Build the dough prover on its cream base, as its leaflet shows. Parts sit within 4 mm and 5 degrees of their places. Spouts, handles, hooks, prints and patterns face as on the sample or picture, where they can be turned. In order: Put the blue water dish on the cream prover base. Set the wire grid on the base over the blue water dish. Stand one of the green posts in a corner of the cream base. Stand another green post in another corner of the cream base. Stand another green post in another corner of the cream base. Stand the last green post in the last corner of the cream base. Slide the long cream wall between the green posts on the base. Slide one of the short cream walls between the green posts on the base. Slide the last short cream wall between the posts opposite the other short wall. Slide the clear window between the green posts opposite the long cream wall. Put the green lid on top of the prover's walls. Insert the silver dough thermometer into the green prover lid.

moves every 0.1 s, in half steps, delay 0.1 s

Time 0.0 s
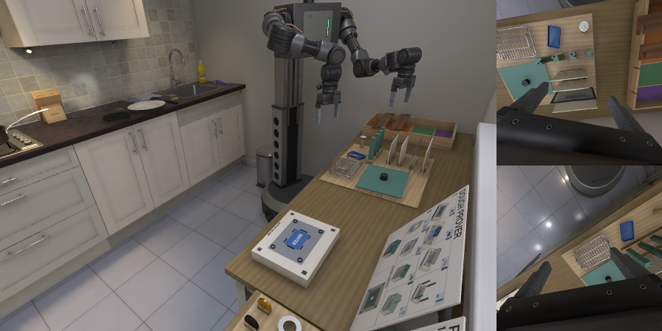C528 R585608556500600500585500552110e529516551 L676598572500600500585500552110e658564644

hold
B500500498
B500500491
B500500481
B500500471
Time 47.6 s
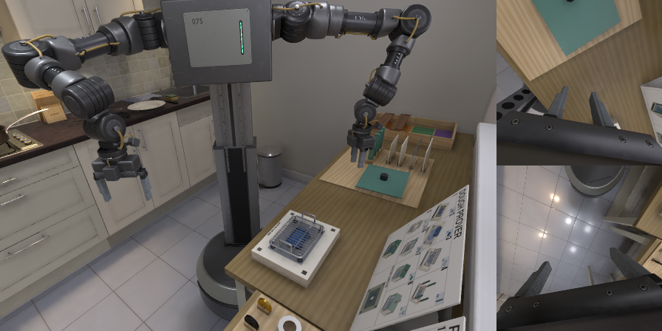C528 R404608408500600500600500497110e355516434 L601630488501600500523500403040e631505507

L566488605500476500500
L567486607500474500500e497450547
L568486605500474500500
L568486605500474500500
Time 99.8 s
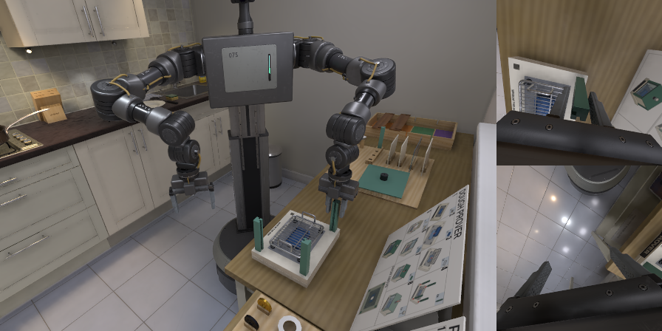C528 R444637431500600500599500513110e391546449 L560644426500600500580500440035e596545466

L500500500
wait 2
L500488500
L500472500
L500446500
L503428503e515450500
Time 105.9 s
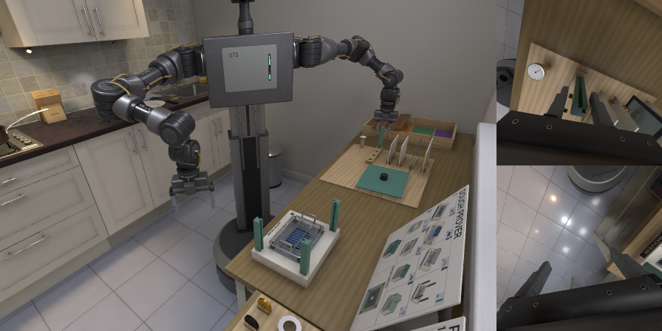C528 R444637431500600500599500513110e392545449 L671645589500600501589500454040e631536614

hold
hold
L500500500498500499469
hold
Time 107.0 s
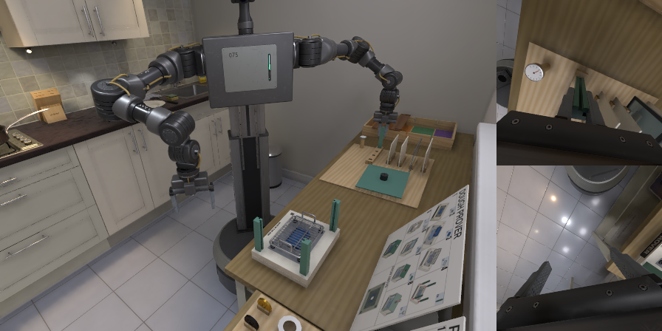C528 R444637431500600500599500513110e392545449 L671646589500600500589500454020e630537614

L498472499
L496452494500502500500
L489444484500504500500
L475452461500510500500
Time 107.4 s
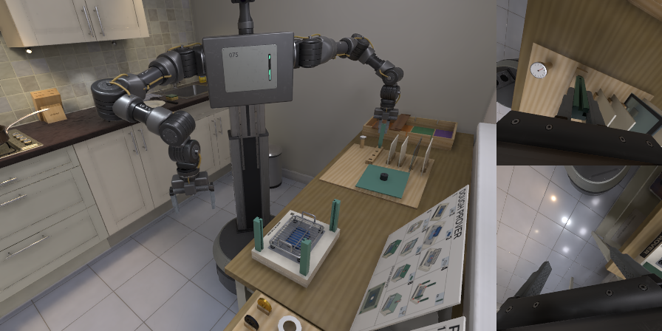C528 R444637431500600500599500513110e392545449 L670638587500600500588500453020e630532615

L462468442500516500500
L450486420500524500500e508498491
L441494405499528502500
L434496395499530502500
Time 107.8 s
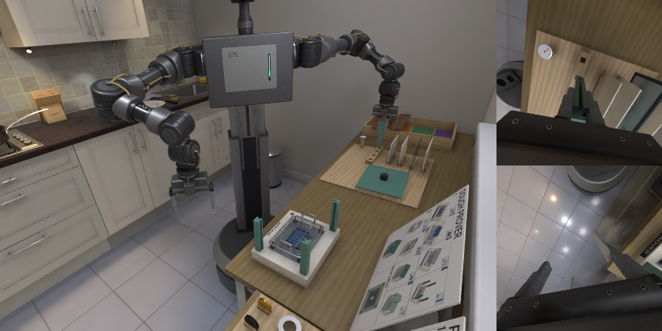C528 R444637431500600500599500513110e392545449 L661634574501600500581500441020e631530614

L432496395499530502500
L431494396500530500500e542510448
L431494396500532500500e544512438
L432494395499530502500e548514425
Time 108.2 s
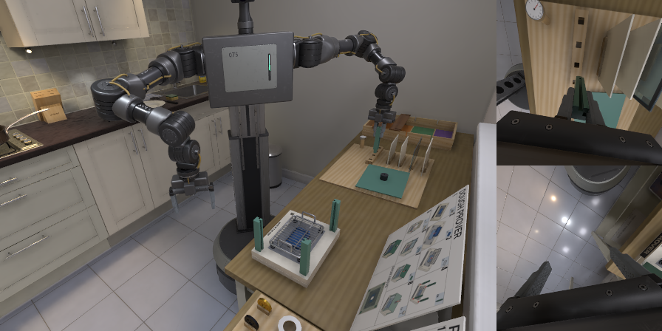C528 R444637431500600500599500513110e392545449 L648633554501600500567500426020e638531604

L431496396499530502500e551510411
L432496395499530502500e552510398
L432496395500532500500e551512382
L434496395500530500500
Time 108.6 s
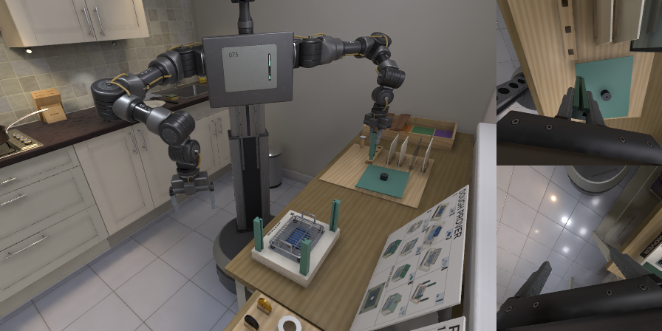C528 R444637431500600500599500513110e392545449 L634632534500600500550500414020e648533585

L431496396500530500500
L431494396499530502500
L429494396499532502500
L427494401500532500500
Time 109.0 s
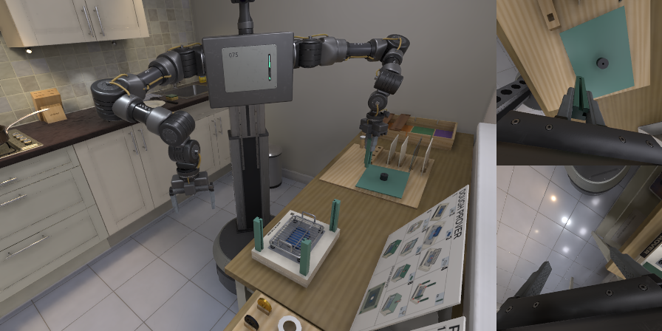C528 R444637431500600500599500513110e392545449 L621631514500600500532500405020e653535557

L420496403500532500500
L415496409500530500500e483504342
L412494412499530502500e469498345
L406492420499530502500e457496351
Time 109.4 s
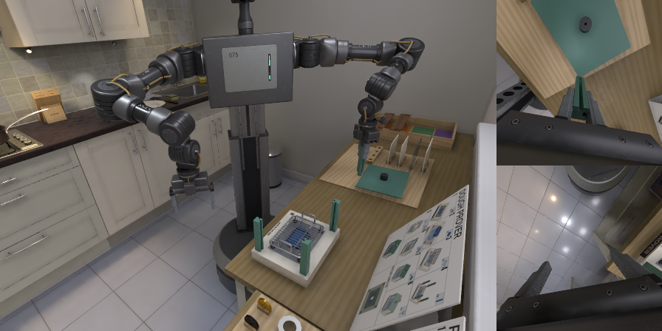C528 R444637431500600500599500513110e392546449 L605631496500600500511500401020e650536527

L402494425500532500500
L395494431500532500500
L395496435500530500500
L395494435499530502500e417500379
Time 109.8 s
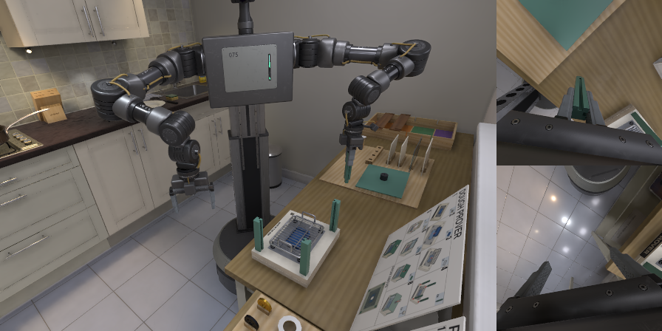C528 R444637431500600500599500513110e392545449 L585630483500600500491500400020e638537500

L393494435499530502500e407482382
L393494435499530502500e397480390
L394494437500530500500e394486402
L392496436500532500500e397492415
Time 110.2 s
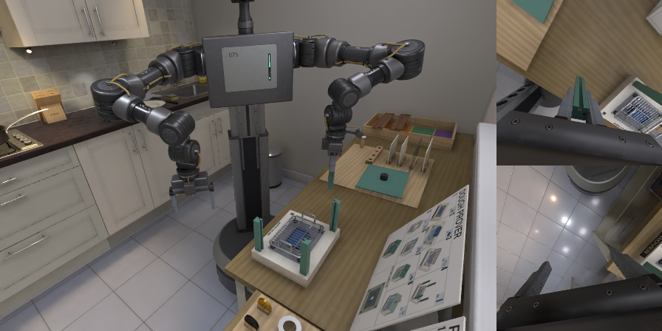C528 R444637431500600500599500513110e392545449 L564629471500600501471500404020e619534478

L395496435499530502500
L395494435499530502500
L397494436497530501500
L401496442498530499500
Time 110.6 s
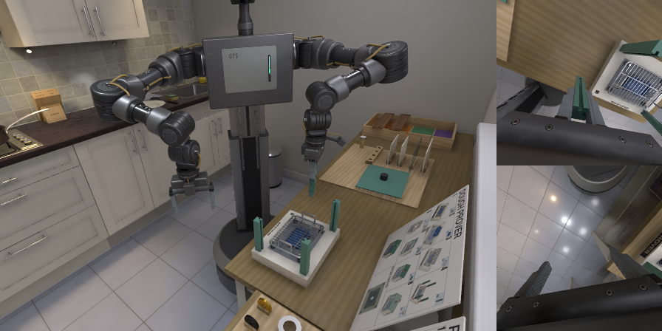C528 R444637431500600500599500513110e391546449 L544628459499600500452500412020e599533466

L410500446498526499500
L430516459500520500500
L455534472499512502500
L480542487499506502500
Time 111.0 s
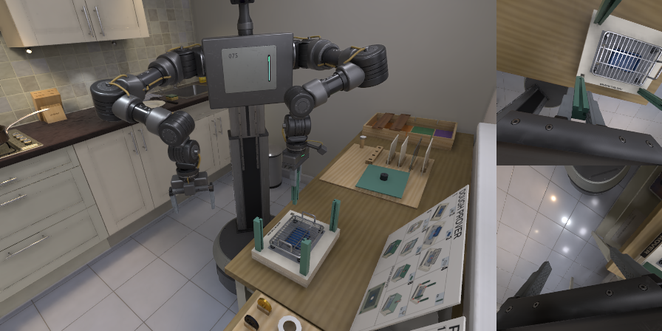C528 R444637431500600500599500513110e391546449 L529631450500600501440500420020e583536460

L495534496e484520497
L502520501
hold
hold
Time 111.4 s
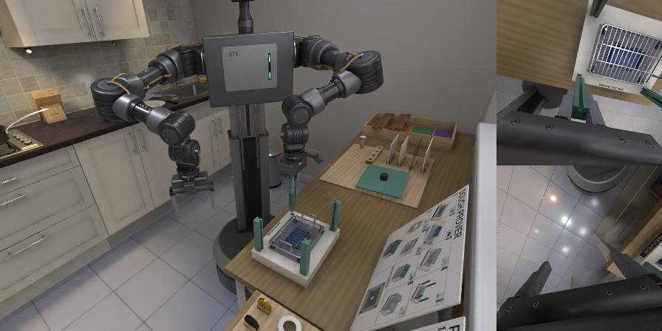C528 R444637431500600500599500513110e392545449 L529636450499600500439500421020e582539460

hold
hold
hold
hold
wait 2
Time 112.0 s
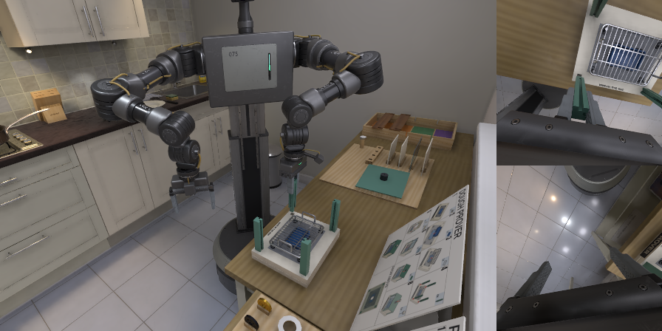C528 R444637431500600500599500513110e392545449 L529636450499600500439499421020e582539460

L500506500
L503512499
L502518501
L502518501
L500518500
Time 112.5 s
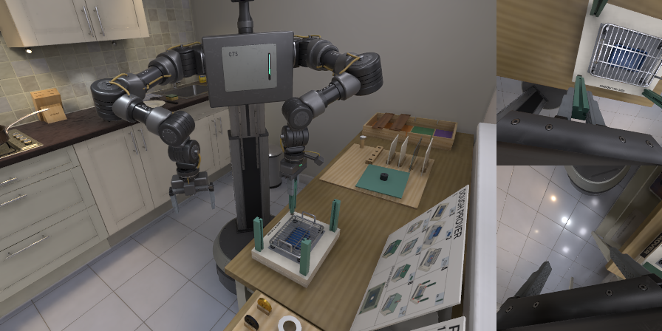C528 R444637431500600500599500513110e392545449 L529638450499600500439500421020e582541461

L500514500
L500510500
hold
hold
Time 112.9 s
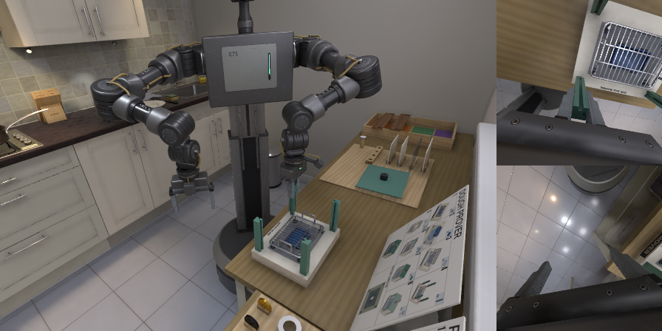C528 R444637431500600500599500513110e392545449 L529640450499600500439500421020e582542461

hold
L500510500
L500518500
L500526500
L500530500
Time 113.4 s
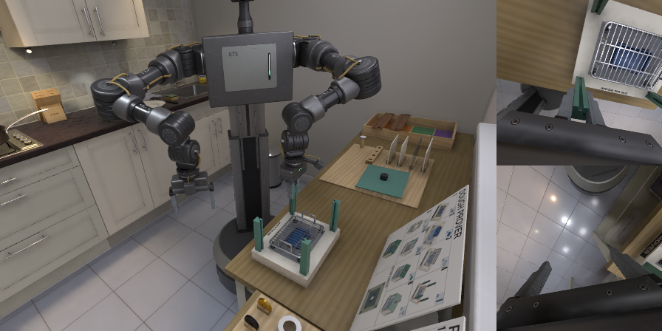C528 R444637431500600500599500513110e392545449 L529642450499600500439500421020e581544461

L500530500
L500528500
L502528501500500500500
hold
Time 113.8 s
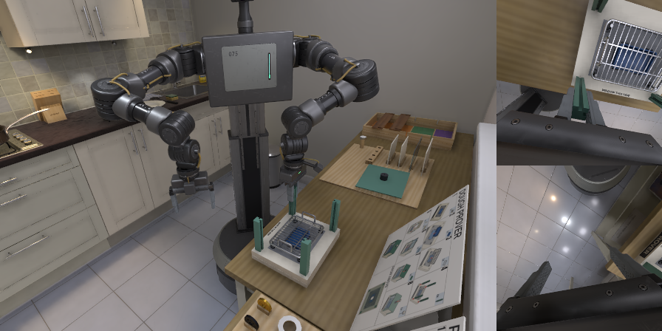C528 R444637432500600500599500513110e392545449 L529644450500600500439500421020e580545461

hold
L502520501
L502514501
L502508501
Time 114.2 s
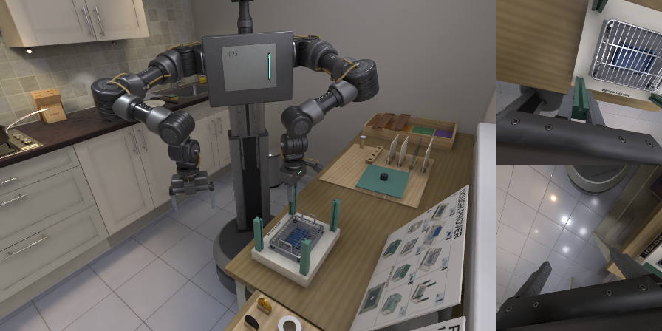C528 R444637432500600500599500513110e392545449 L529644450500600500439500421020e580545461

L502504501
L502502501
hold
hold
L502502501502500501515
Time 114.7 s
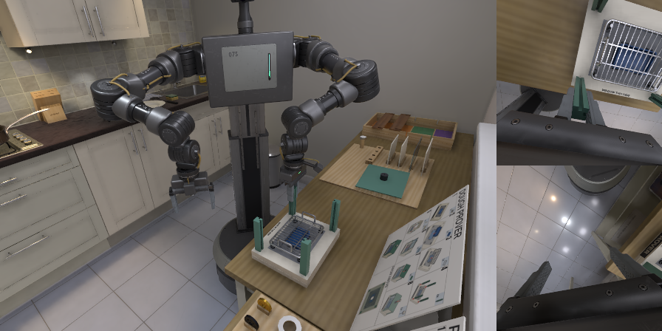C528 R444637431500600500599500513110e392545449 L529644450500600500439500421020e581545461

hold
hold
hold
hold
hold
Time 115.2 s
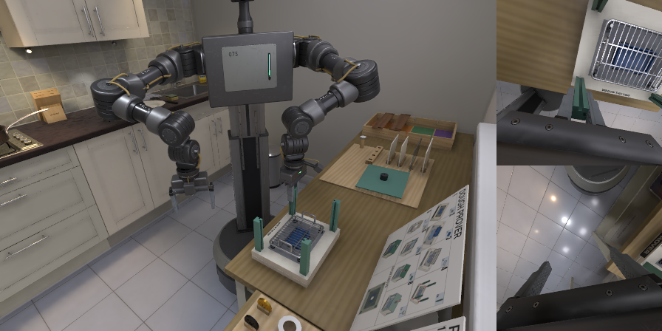C528 R444637431500600500599500513110e392545449 L529644450500600500439500421020e581545461

hold
hold
hold
hold
L500488500
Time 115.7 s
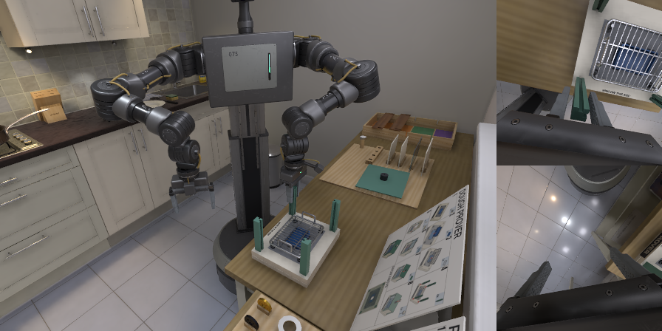C528 R444637431500600500599500513110e392545449 L529644450500600501439500421035e581545461

L500472500
L500446500
L501428503
L510420507500496500500e518440499
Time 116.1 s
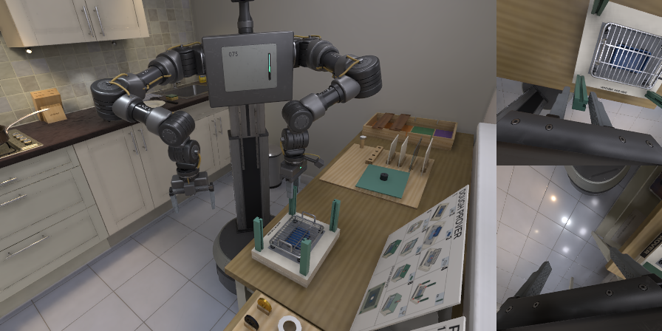C528 R444637431500600500599500513110e392545449 L529635450500600501439500421035e582539461

L525428513500492500495e534440508
L553450525500486500500
L574472536500482500500
L596494550500476500500
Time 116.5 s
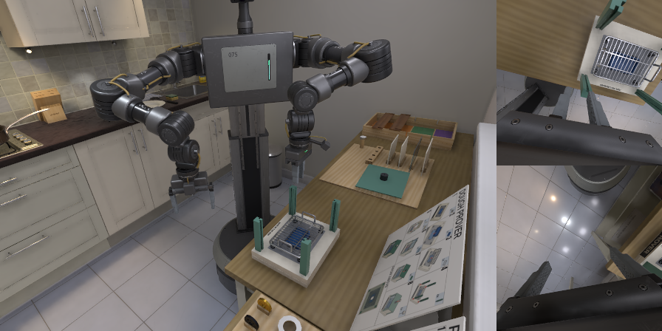C528 R444637431500600500599500513110e392545449 L537625454500600500446500416030e592531463

L607500555500474500500
L612502559500472500500
L612502559503472499500
Re500502500 L610502558503470499500e602496576
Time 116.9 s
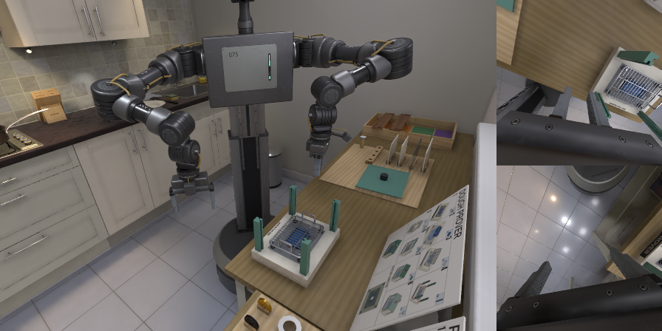C528 R444637431500600500599500513110e392545449 L559625464499600500462500408030e613531474

L611504556501470498500e599498584
L611504556500472500500e596496596
L610502558500472500500
L612502559500472500500
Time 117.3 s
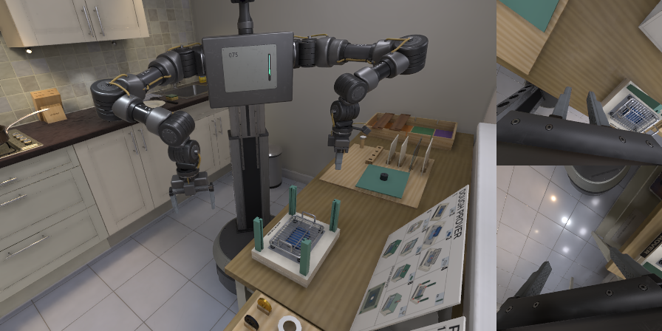C528 R444637431500600500599500513110e391545450 L580625475499600500480500402030e632531492

L612502559501472498500
L611502556501472498500
L609502555500472500500
L611502556500470500500
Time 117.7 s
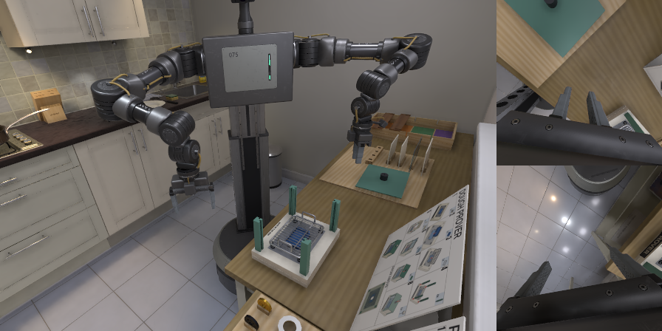C528 R444637431500600500599500513110e392546450 L602626485500600500499500400030e647532517

L610502558500470500500
L610502558501472498500
L613502557501472498500
L611502556501472498500
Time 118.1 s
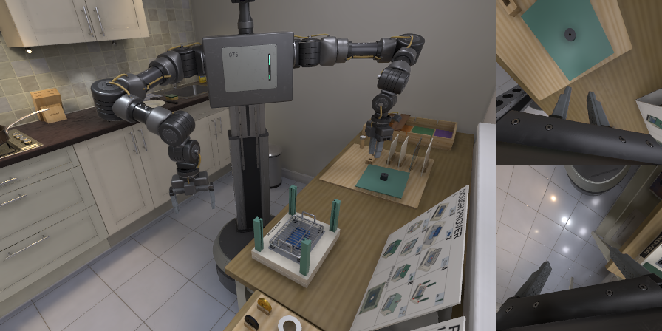C528 R444637431500600500599500513110e392546450 L623626496500600500518500402030e653533542

L611502556500470500500
L610502558500470500500
L612502559500472500500
L611502556499472497500e489508571
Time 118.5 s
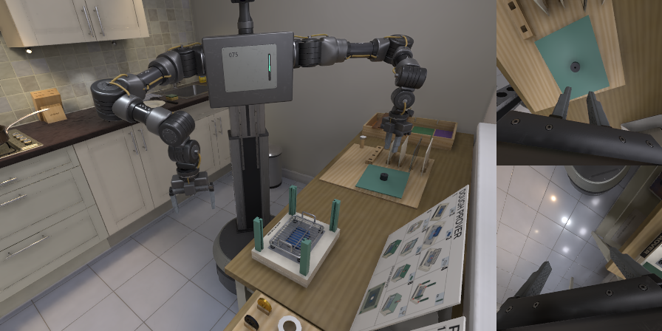C528 R444637431500600500599500513110e391546449 L645627507499600500537501407030e653534561

L611502556499472497500e490512559
L611502556501470498500e492510544
L610502558501470498500e492506534
L611502556501472498500e497502518
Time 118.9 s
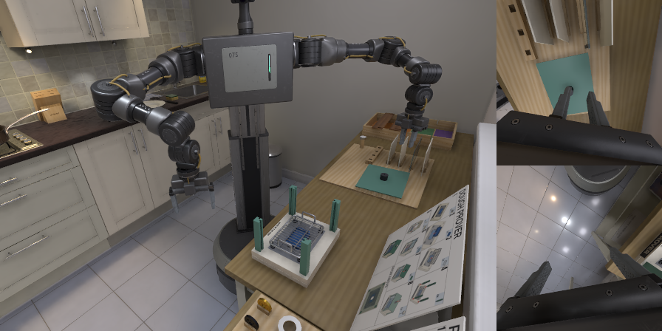C528 R444637431500600500599500513110e391546450 L666627517499600500554500416030e652536571

L611502556501472498500e497502507
L611502556501472498500
L609502555501472498500
L606504552501474498500
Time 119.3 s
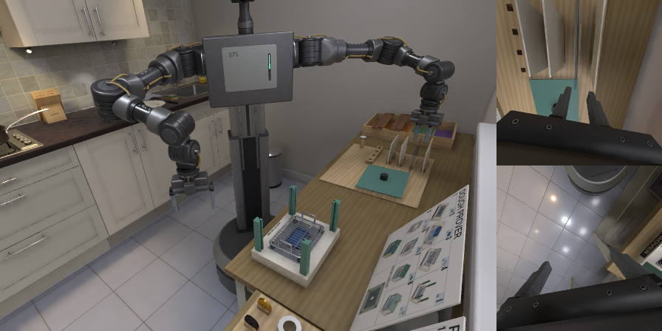C528 R444637431500600500599500513110e392545450 L688628528499600500569500428030e652535571

L596506545501476498500
L572522535501480498500
L549536523501486498500
L526542511
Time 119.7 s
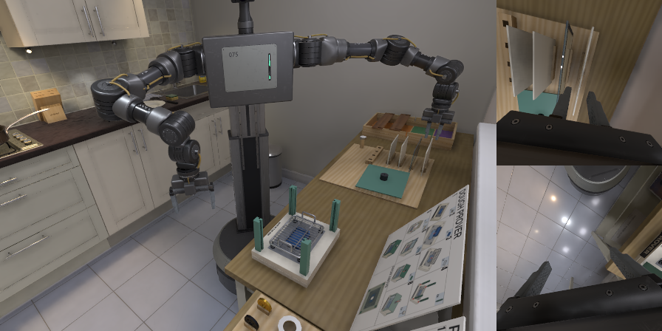C528 R444637431500600500599500513110e392545450 L702631536499600500578500438030e653535561

L512534503
L502520501
L498508499
hold
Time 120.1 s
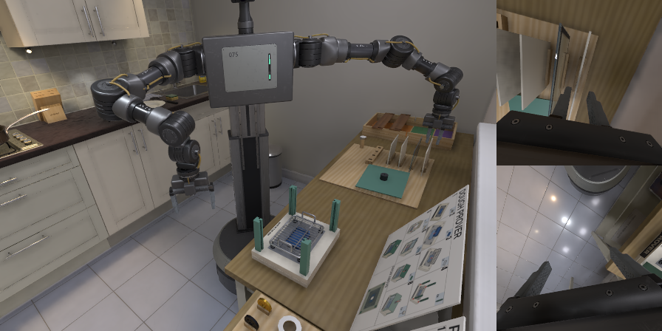C528 R444637431500600500599500513110e392545450 L704636536500600500579500438030e653536558

hold
hold
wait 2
L500508500
L500520500
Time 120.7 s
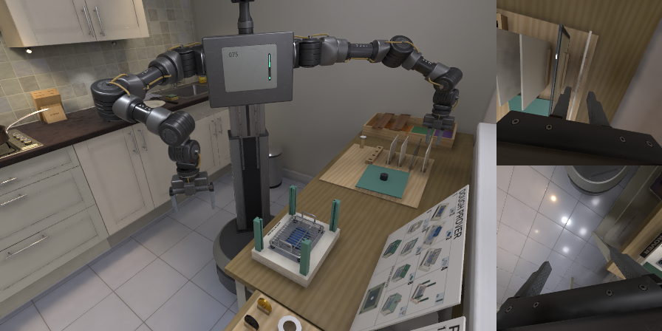C528 R444637431500600500599500513110e392545449 L704636536500600500579500438030e653536558

L500540500
L500556500
L500562500e497530471
L499556502e496536479
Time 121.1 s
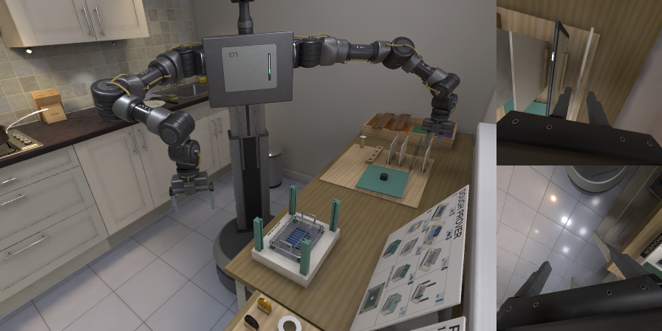C528 R444637431500600500599500513110e392546450 L704644536500600500579500438030e653539553

L499542502498500499500e497526488
L497528501
L497514501
hold
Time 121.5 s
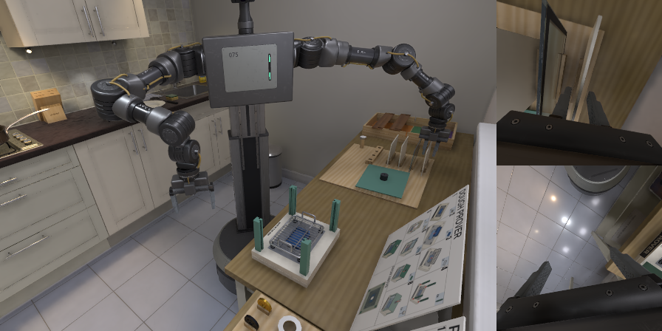C528 R444637431500600500599500513110e392546450 L704652536500600500579500438030e653543550

L500500500
L500500500500500500470
hold
hold
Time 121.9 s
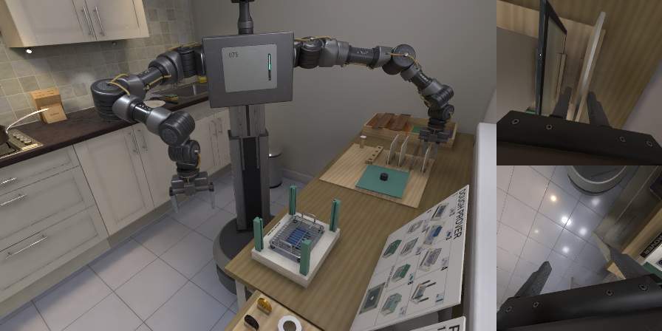C528 R444637431500600500599500513110e392546450 L704652536500600500579500438022e653543550

hold
hold
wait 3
L500486500
L500472500
